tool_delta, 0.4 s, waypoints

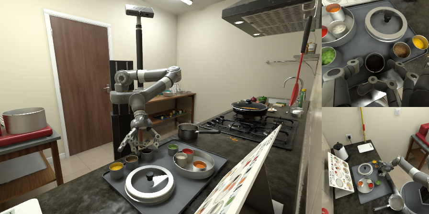R -73 370 692, 22 76 -61, -93 -3 -37, 67, tips 0 -46 176, 30 126 155, 0 44 178, -30 -25 119. Camera 419, 0 22 98, 100 0 0

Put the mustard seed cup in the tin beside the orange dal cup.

R500500500500500500481t500508500m500488500r500500500
